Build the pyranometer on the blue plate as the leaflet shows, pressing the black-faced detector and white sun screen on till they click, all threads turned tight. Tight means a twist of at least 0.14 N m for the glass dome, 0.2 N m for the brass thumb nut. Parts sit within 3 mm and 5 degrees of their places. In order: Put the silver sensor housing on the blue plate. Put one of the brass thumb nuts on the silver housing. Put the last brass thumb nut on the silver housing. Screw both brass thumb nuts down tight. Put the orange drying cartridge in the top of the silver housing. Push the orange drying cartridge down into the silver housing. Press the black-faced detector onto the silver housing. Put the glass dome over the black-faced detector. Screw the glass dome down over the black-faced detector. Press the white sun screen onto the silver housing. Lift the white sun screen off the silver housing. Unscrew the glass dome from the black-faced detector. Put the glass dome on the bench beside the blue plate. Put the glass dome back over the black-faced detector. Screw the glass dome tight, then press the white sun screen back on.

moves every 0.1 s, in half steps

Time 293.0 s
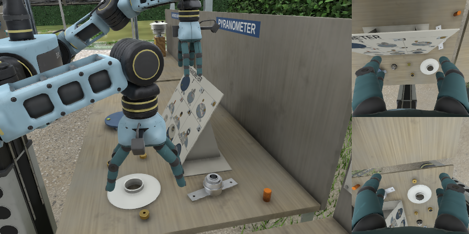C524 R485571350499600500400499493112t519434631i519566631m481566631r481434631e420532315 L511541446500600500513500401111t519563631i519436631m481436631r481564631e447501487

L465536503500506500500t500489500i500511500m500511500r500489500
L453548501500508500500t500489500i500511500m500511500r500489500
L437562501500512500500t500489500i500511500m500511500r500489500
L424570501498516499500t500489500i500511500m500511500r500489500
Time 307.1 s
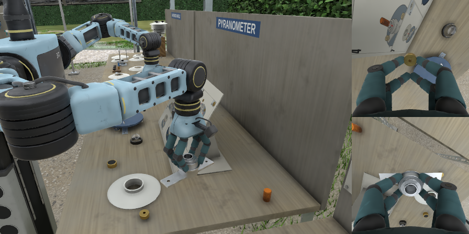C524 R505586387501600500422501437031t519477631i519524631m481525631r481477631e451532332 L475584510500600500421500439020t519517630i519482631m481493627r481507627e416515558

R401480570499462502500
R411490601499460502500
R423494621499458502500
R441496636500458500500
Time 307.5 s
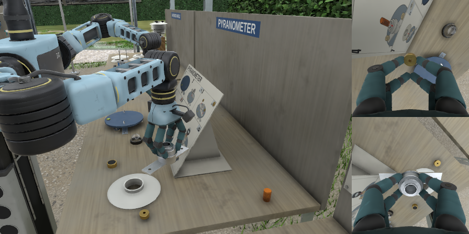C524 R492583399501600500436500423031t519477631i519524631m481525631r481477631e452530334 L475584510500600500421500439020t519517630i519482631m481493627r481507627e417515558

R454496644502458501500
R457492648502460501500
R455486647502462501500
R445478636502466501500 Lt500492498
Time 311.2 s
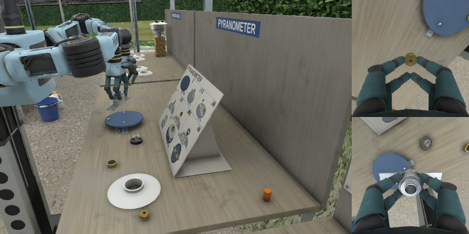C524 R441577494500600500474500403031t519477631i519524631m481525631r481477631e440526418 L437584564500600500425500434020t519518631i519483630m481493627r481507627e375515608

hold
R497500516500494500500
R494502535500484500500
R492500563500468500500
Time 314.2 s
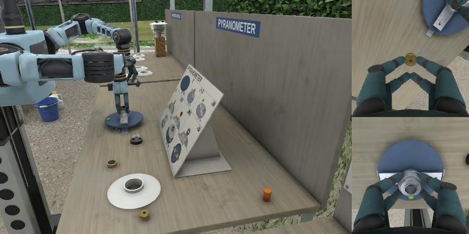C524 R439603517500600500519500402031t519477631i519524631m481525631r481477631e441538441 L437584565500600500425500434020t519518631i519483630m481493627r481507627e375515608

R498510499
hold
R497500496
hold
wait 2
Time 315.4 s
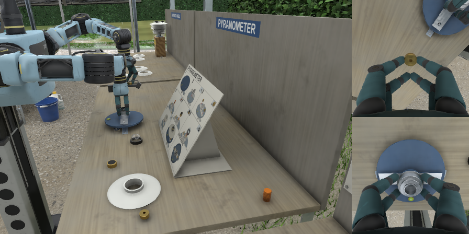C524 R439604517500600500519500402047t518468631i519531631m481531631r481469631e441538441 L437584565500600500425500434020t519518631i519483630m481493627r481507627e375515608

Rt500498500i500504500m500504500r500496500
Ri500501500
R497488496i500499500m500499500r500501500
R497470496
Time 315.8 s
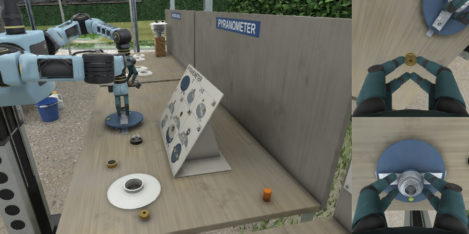C524 R439604517500600500519500402053t518465631i519535631m481535631r481465631e441538441 L436584565500600500425500434020t519518631i519483630m481493627r481507627e375515608

R498452495
R500440491500498500500
R504440473500496500500
R513448446500492500500
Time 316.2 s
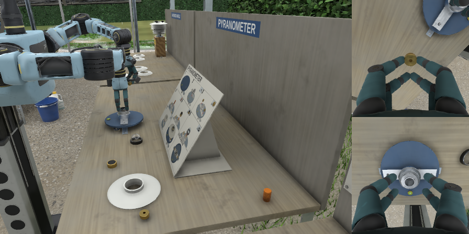C524 R439596515500600500519500402053t518465631i519534631m481534631r481466631e441535439 L436584565500600500425500434020t519518631i519483630m481493627r481507627e375515608

R521460415500488500500
R528472387500484500500
R532482366500480500500
R534490357500476500500
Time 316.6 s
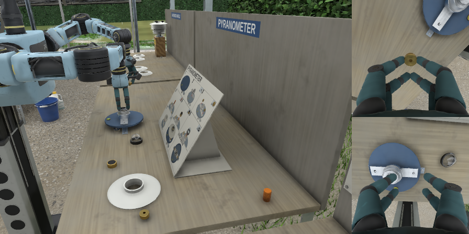C524 R443591501501600500527500404053t518465631i519534631m481534631r481466631e442532424 L437584565500600500425500434020t519518631i519483630m481493627r481507627e375515608

R534498352499474502500
R536502353497472501500
R536504353497470501500e449498373
R535506355498468499500e440500377
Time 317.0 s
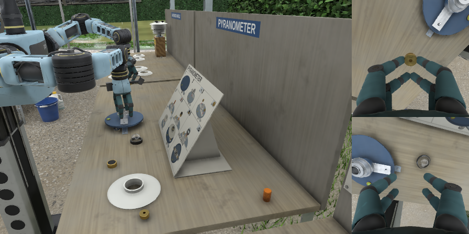C524 R448591479500600500540500408053t518465631i519534631m481534631r481466631e436532403 L437584564500600500425500434020t519518631i519483630m481493627r481507627e375515608

R533506354498466499500e430500384
R533508354500466500500e425504394
R534508352497466501500e420502403
R535506355497464501500
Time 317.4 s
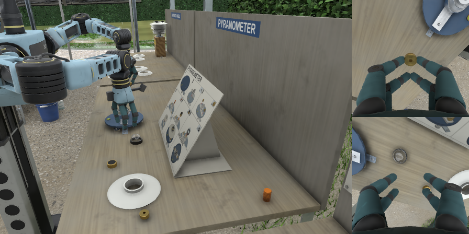C524 R454592456500600501556500417053t518465631i519534631m481534631r481466631e424532385 L437584564500600500425500434020t519518631i519483630m481493627r481507627e375515608

R535506355497464501500
R535506355498464499500
R535506355500466500500
R535506355500466500500
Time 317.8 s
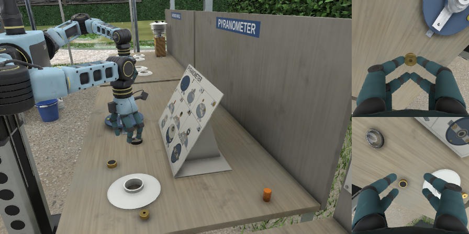C524 R460593434500600501571500429053t518465631i519534631m481534631r481466631e412533374 L437584564500600500425500434020t519518631i519483630m481493627r481507627e375516608

R535506355498466499500
R535506355498466499500
R537506356498468499500
R537506356498468499500
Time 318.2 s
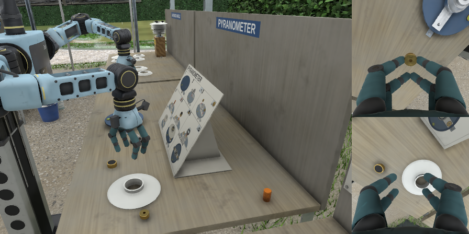C524 R465594411500600501582501443053t518465631i519534631m481534631r481466631e402534368 L437584564500600500425500434020t519518631i519483630m481493627r481507627e375516608

R537508356498470499500
R535510355498472499500
R534516357498474499500
R533522358498476499500
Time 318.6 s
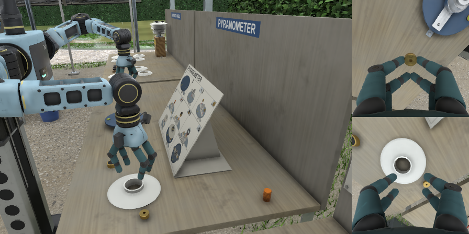C524 R471596389500600501590501457053t518465631i519534631m481534631r481466631e398535367 L437584564500600500425500434020t519518631i519483630m481493627r481507627e375516608

R530530374498480499500
R526538397498484499500
R518542426
R511546459496494498500
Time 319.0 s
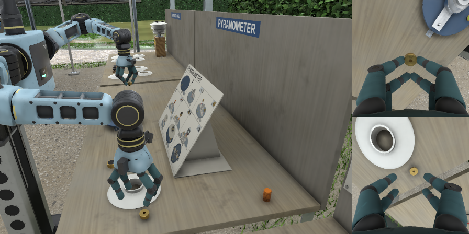C524 R475601371499600501594501465053t518465631i519534631m481534631r481466631e400535368 L437584564500600500425500434020t519518631i519483630m481493627r481507627e375516608

R504540482
hold
hold
hold
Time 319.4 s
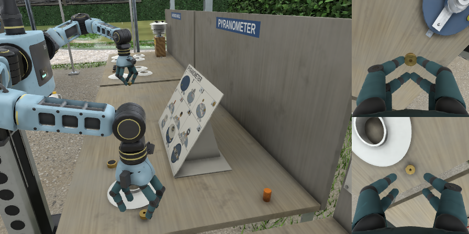C524 R476606369500600500594500467053t518465631i519534631m481534631r481466631e401536368 L437584564500600500425500434020t519518631i519483630m481493627r481507627e375516608

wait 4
R498498504
hold
hold
hold
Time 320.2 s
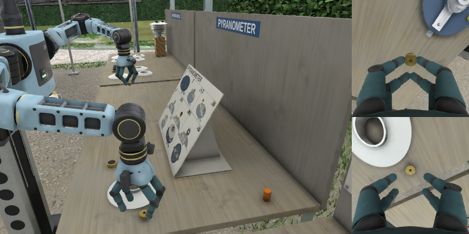C524 R476606369500600500594500467053t518465631i519534631m481534631r481466631e401536368 L437584564500600500425500434020t519518631i519483630m481493627r481507627e375516608

R499510502t500505500i500495500m500495500r500505500
R499524502
R499540502t500505500i500495500m500495500r500505500 Lt500489496i500514495
R499550502t500505500i500495500m500495500r500505500e515502505
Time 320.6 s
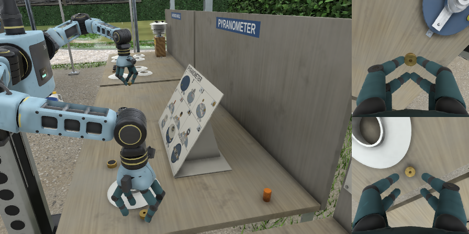C524 R476610369500600500594500467043t518471631i519530631m481529631r481471631e402537368 L437584564500600500425500434019t519518630i519482631m481493627r481507627e375516608

R499548502t500501500i500498500m500499500r500501500
R497538501t500508498i500488497m500488497r500512497
R497524501t500503500i500497500m500497500r500503500
Rt500509498i500487497m500487497r500513497
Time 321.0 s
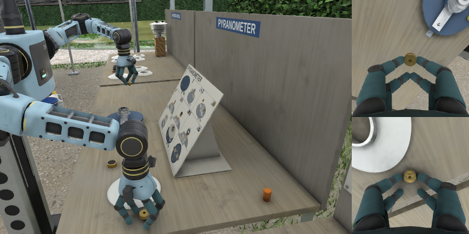C524 R477616369500600500594500467030t518477631i519523630m481523630r481477630e403537369 L437584564500600500425500434019t519517630i519482631m481493627r481507627e375515608

Rt500499501i500503501m500503501r500498501
Rt500497501
hold
hold
Rt500507500i500494500m500494500r500505500
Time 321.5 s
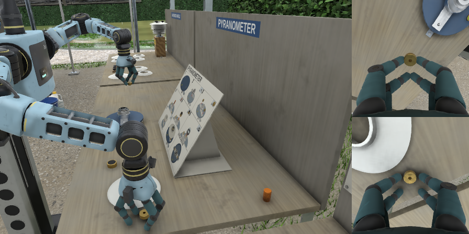C524 R476617369500600500594500467034t518475631i519525631m481525631r481476631e404537369 L437584564500600500425500434019t519517630i519482631m481493627r481507627e375515608

Rt500512500i500488500m500488500r500511500
Rt500507500i500494500m500494500r500506500
Rt500503498i500494498m500495498r500505498
Rt500506496i500488495m500492496r500509496
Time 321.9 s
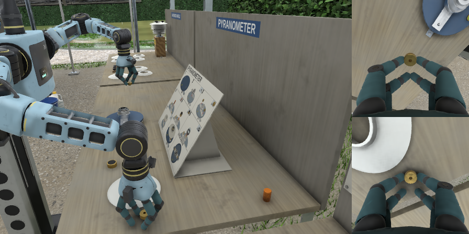C524 R476617369500600500594500467022t518482632i519520632m481516631r481484631e403537369 L437584564500600500425500434019t519517630i519482631m481493627r481507627e375515608

Rt500510496i500483493m500487495r500513495
hold
Rt500511497i500484494
hold
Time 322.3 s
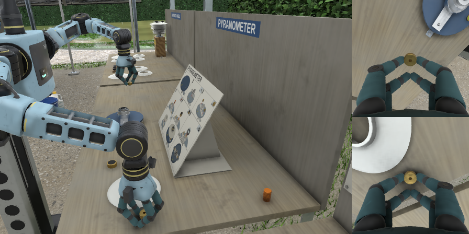C524 R476617369500600500594500467020t518482631i519518631m481507627r481494627e404537369 L437584564500600500425500434019t519517630i519482631m481493627r481507627e375515608

hold
L497498501
hold
R497494501
R497480501501498498500 L497500496
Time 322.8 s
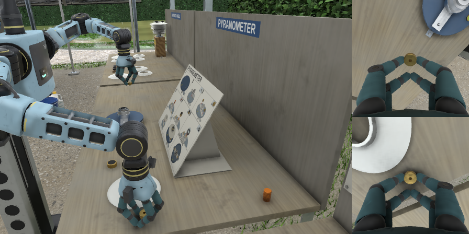C524 R476617369500600500594500467020t518482631i519518631m481507627r481494627e403537369 L437584564500600500425500434019t519517630i519482631m481493627r481507627e375515608

R497462505 L495502491500498500500
R494446522500494500500 L494504486500496500500
R488436543500488500500 L494506481500494500500
R478436576500480500500 L493506477500490500500
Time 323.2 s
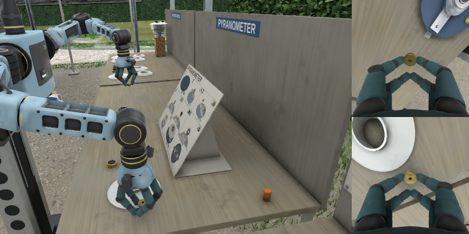C524 R476609373500600500596500470020t518482631i519518631m481507627r481494627e401536368 L436584562500600500427500432019t519517630i519482631m481493627r481507627e376515608

R473440605500474500500 L493506472498488499500
R466450626500468500500 L491506469498486499500
R465460636499464502500 L491506464498484499500
R462468642501460503500 L489506459500482500500t500491497i500516494
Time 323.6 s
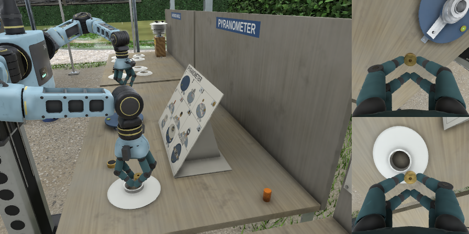C524 R471602391501600499599499487020t518482631i519518631m481507627r481494627e399535367 L435585557500600500432500427019t519517630i519482631m481493627r481507627e378515607

R461472644501456503500 L489504454500478500500
R463476644502454501500 L490504453500476500500
R461478644502452501500 L488502452498474499500
R461478644502452501500e552494525 L488502452498472499500
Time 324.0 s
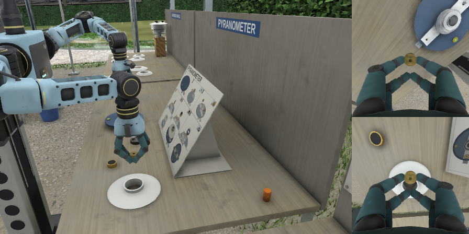C524 R466598413501600499599500511020t518482631i519518631m481507627r481494627e403535369 L434586549500600500442500419019t519518630i519482631m481493627r481507627e382513604

R461478644502450501500e560492532 L488502452498472499500
R462478642502450501500e567490540 L490502453500472500500
R462480642500448500500e570492548 L489502454500474500500
R462480642500448500500e578490560 L490502457500476500500
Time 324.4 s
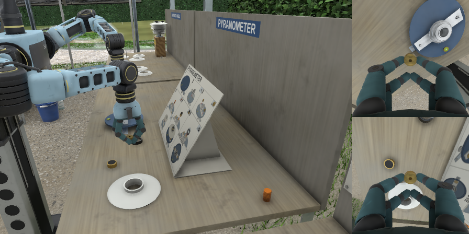C524 R461595435501600499593500537020t518482631i519518631m481507627r481494627e412534374 L433587542500600500455500411019t519518630i519482631m481493627r481507627e387511601

R462480642500448500500 L489502459498480499500
R462478642502450501500 L491506464498482499500
R461478644502450501500 L491508469498484499500e519488478
R461478644502452501500 L492514476500486500500e519490480
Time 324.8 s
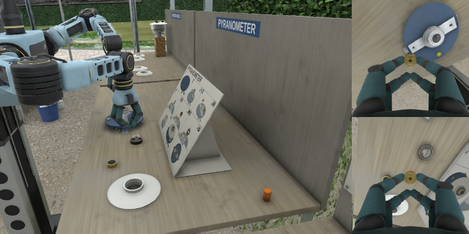C524 R456592457501600499580500560020t518482631i519518631m481507627r481494627e424532385 L431588536500600500464500407019t519518630i519482631m481493627r481507627e390510597

R461480644502454501500 L494516479500488500500e520498481
R461482644502458501500 L496522485500490500500e517504488
R463486644502460501500 L496524489498490499500
R462492642502464501500 L496526494498492499500
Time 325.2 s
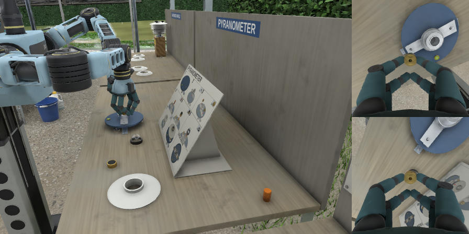C524 R451589479500600499564501577020t518482631i519518631m481507627r481494627e436531402 L431591534500600500469500405019t519518630i519482631m481493627r481507627e393510595

R464502634503468499500 L495524496
R468514611503474499500 L496524498
R477528584503482499500 L496522498500498500500
R486538551503488499500 L499520497
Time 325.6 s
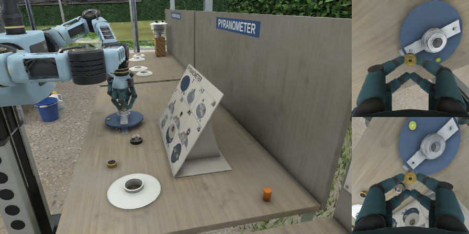C524 R446592496500600499553501585020t518482631i519518631m481507627r481494627e441532419 L431595534500600499471499404019t519518630i519482631m481493627r481507627e394511595

R492544525 L499516497
R496534509
hold
R498508499500500500500
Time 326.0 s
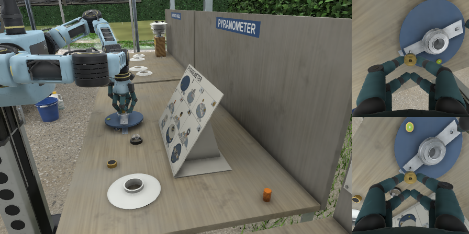C524 R446597498501600500551500586020t518482631i519518631m481507627r481494627e441535423 L431597533500600500471500404019t519518630i519482631m481493627r481507627e395512594

hold
hold
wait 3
R497498496
hold
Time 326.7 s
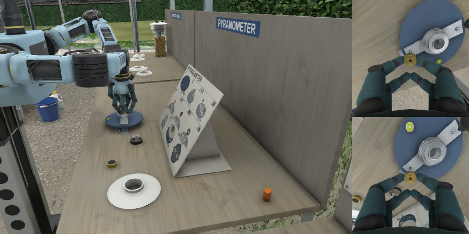C524 R446597498500600500551500586020t518482631i519518631m481507627r481494627e441535423 L431597533500600499471500404019t519518630i519482631m481493627r481507627e395512594

hold
hold
R496516498501500498500e500500504 L496516498
R495534497500500496500 L495534497
R495548497 L495548497
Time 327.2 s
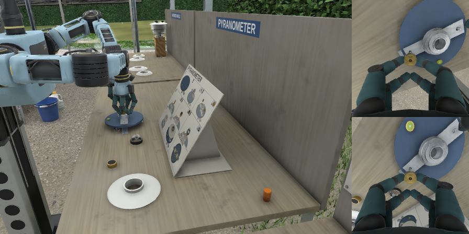C524 R446599498501600500551500586020t518482631i519518631m481507627r481494627e441535423 L431599533500600500471500404019t519518630i519482631m481493627r481507627e395513594

R495550497 L496548498501500498500
R496540498 L496540498
R496528498 L496530498
R496520498 L496520498
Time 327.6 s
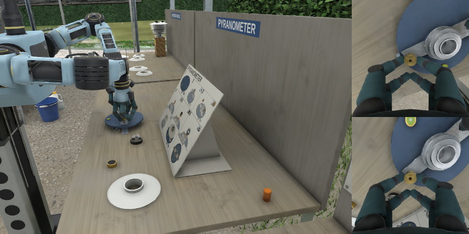C524 R445606498502600499551499586020t518482631i519518631m481507627r481494627e441538423 L431606533500600500471500404019t519518630i519482631m481493627r481507627e398516593

R496516498 L498516499
R498510499
L498506499
R499504497
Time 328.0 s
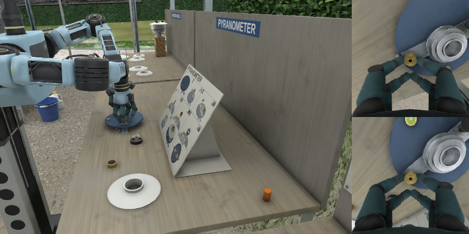C524 R445607498502600500551499586020t518483631i519519631m481507627r481494627e441538423 L431608533501600500471500404019t519518630i519482631m481493627r481507627e398517593

Ri500483493
hold
hold
R495504491507542508500t500513495i500477490m500491495r500509495 L501504507494548490500t500487495i500522490m500509496r500491496e481498520
R491504487514586516500t500514494i500475489m500490494r500511494 L504506515487594480500t500486495i500523489m500510495r500490495e460522545
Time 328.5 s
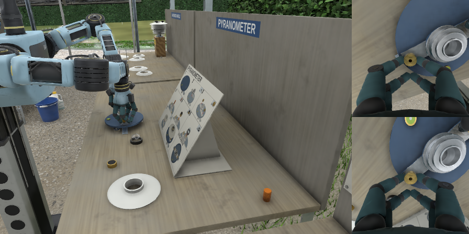C524 R445608498502600500554499584019t518483630i519518630m481506627r481494627e441539423 L431608533502600499468500405019t519517630i519482631m481494627r481506627e398517593

R486506482522622519500m500490495 L508506520483634476500m500510495e443532561
R481506484523638518500r500510495 L515506520481652480500
R478504489520644510500 L521504517486658487500
R477504493511646505500 L523502511492660494500
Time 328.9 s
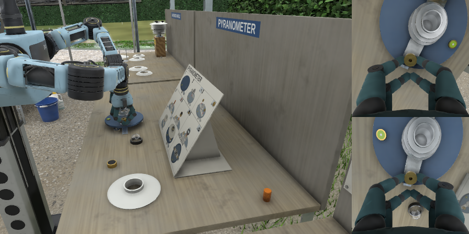C524 R443608496497599513595498533019t518483630i519518630m481506626r481495626e439542414 L433608536507599486413499451019t519517630i519483630m481494627r481506627e390521601

R476500499496646503500 L527500504504660497500
R476498504487646505500 L526498497512662497500e547502463
R479496512477646511500 L525496490524662492500e555488451
R482496514473640514500 L520496485528654487500e556484445
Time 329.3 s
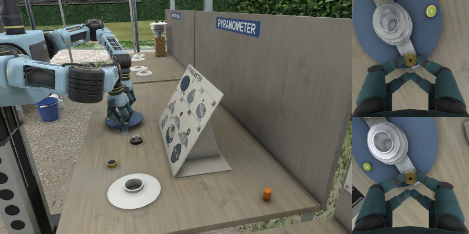C524 R440608497504600508590500457019t518483630i519518630m481506626r481495626e440543416 L437608537497599489406501534019t519517630i519483630m481494627r481506627e395523598

R488496512478604514500 L513496486524614487500e537484460
R492498507487562509500 L507498490515568492500
hold
hold
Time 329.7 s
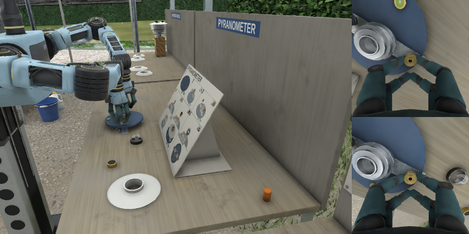C524 R438608498499600499563499423019t518483630i519518630m481506627r481495626e441544423 L439608535499600500433500574019t519517630i519483630m481494627r481506627e400521593

L498500499
hold
Rt501511496i500481492m500492496r500507496 Lt500489496i500518493m500507496r500493496
Rt500504499i500494498m500497499r500503499 Lt500496499i500506498m500503499r500498499
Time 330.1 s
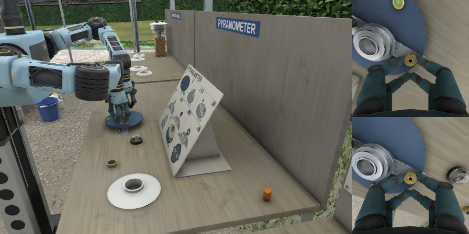C524 R438608498499600498562499422019t518483630i519518630m481506627r481494626e441544423 L439608535500600500434500575019t519517630i519483630m481494627r481506627e400521593

Rt500499500i500501500m500501500r500499500 Lt500501500i500499500m500499500r500501500
Rt500497500i500503500m500503500r500497500 Lt500503500i500497500m500497500r500503500
Rt500497500i500503500m500503500r500497500 Lt500504500i500497500m500496500r500503500
hold
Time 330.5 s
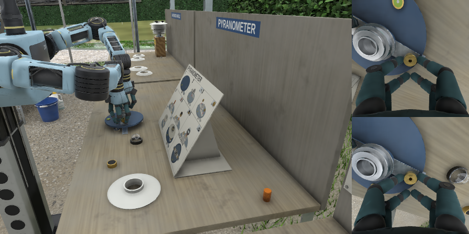C524 R438608498499600498562499422025t518480630i519521631m481509627r481492627e441545423 L439608535500600500434500575025t519520630i519479631m481491627r481509627e400521593

Ri500501500m500506501r500494501 Lt500501500i500499500m500495501r500505501
Rm500509502r500491502 Lm500492502r500509502
R497500496501494498500t500499500m500509503r500490503 L497498501497492501500m500491503r500510503
R502500492511458492500t500499501m500508503r500492503 L493498505490452506500m500492503r500508503
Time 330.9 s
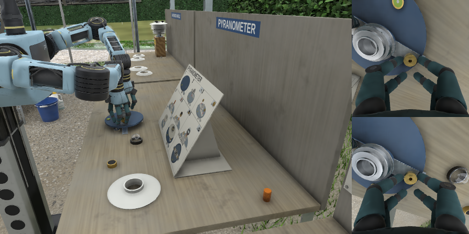C524 R438608498499600498563499422027t518479630i519522631m481516629r481484629e441545423 L439608535500600500434500575027t519522630i519478631m481484629r481516629e400521593

R507498486521416484500r500494502 L487498509480406513500t500501500m500494502r500505502
R513500482528380483500m500504501 L479500512474370512500r500503501e456514545
R517500484528364487500r500498501 L473502509473352509500t500501501r500502501e448508548
R519500489521358493500 L471502504480344504500
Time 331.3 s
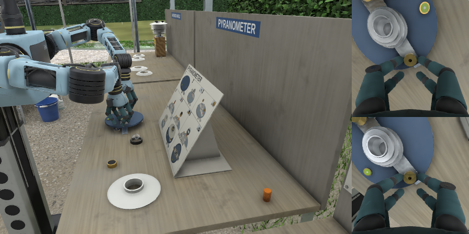C524 R440608496504599511593501463028t518478631i519522631m481522631r481478631e439544414 L437608537498599488404501527028t519523631i519478631m481479630r481521631e394522598

R522500495512356497500 L470500499490342502500i500499500
R523498502499356497500 L473498491501340503500
R522496509487354494500 L476496486509340509500e519482480
R518494513479354488500 L481494480516340517500e545480457
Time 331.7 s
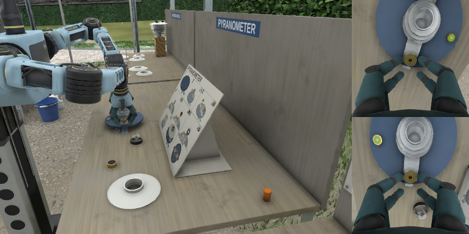C524 R443608496495599513593499538028t518478631i519522631m481522631r481478631e439542413 L433608536508599488416500446029t519523631i519478631m481479630r481522631e391521601

R514494516476362481500 L485494477519348525500e554478448
R509494513482398482500 L489494481515388520500e544486455
R504496506490440488500 L493496488509434513500e527494471
Le512500488
